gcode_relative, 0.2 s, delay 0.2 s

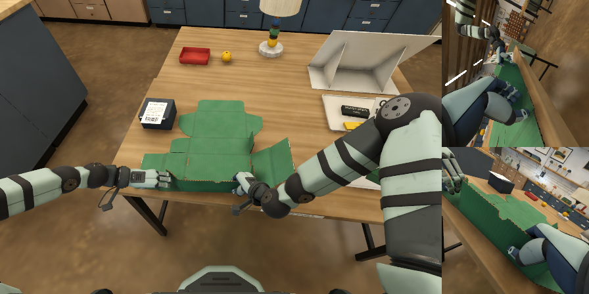R 407 -41 31, 5 36 -93, 98 15 11, 0, tips 16 40 100, 16 48 104, 4 47 103, -10 46 102. L 426 194 24, 28 -35 -89, 6 94 -35, 26, tips 13 -20 104, 17 -59 105, 3 -59 105, -10 -59 102. Base. Head 0 54. Camera 121 0 664, 58 0 -81, 0 -100 0

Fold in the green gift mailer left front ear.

T1 G91 G1 X-0.3 Y0.2 Z0.2
T2 G91 G1 X-0.3 Y0.2 Z0.1
